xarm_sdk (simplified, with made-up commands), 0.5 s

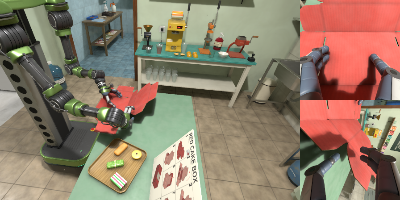R 660 -187 853, 15 93 -34, -13 36 92, 49, tips 0 -34 145, 12 32 146, -12 32 147. L 506 -9 801, 69 -1 -72, -8 -99 -6, 102, tips 0 60 146, 12 -58 146, -12 -59 146. Base. Camera 832 -905 1534, -7 79 -61, 99 12 4
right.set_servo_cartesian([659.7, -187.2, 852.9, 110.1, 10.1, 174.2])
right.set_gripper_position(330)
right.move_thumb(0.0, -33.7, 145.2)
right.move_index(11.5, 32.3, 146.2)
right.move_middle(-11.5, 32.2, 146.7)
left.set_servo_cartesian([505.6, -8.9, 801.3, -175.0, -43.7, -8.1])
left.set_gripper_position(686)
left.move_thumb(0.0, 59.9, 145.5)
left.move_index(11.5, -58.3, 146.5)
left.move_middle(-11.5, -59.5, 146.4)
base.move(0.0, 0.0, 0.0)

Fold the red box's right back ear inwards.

right.set_servo_cartesian([650.6, -194.5, 841.0, 114.4, 14.6, 174.9])
right.set_gripper_position(371)
right.move_thumb(0.0, -38.8, 145.2)
right.move_index(11.5, 37.9, 146.2)
right.move_middle(-11.5, 38.1, 146.7)
left.set_servo_cartesian([506.3, -7.3, 788.9, -174.5, -42.7, -8.0])
left.set_gripper_position(587)
left.move_thumb(0.0, 52.0, 146.5)
left.move_index(11.5, -57.8, 146.2)
left.move_middle(-11.5, -46.3, 147.5)
base.move(0.2, 0.0, 0.0)
